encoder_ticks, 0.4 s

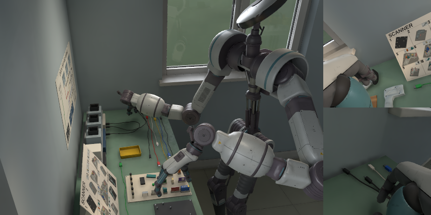R joints 18 13 41 85 -38 -106 122, 365 -751 787, 11 -31 -94, -97 -22 -4, 10, tips 24 37 133, 26 80 135, 9 55 92. L joints 42 57 -38 123 41 -81 48, 604 274 1052, 0 0 -100, -100 0 0, 119, tips 21 14 152, 30 -130 154, 6 -130 154. Torso joints 569. Base. Camera 1069 1058 1911, -40 -78 -49, -89 46 1
2254,2197,2510,3017,1619,841,3435,10,24,37,133,26,80,135,9,55,92,2523,2697,1616,3445,2509,1129,2597,119,21,14,152,30,-130,154,6,-130,154,569,0,0,2048

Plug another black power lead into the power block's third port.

2296,2269,2602,2866,1588,874,3550,10,23,37,133,27,80,135,9,54,92,2523,2696,1615,3444,2509,1129,2596,119,21,13,152,30,-130,154,6,-130,154,569,0,0,2048
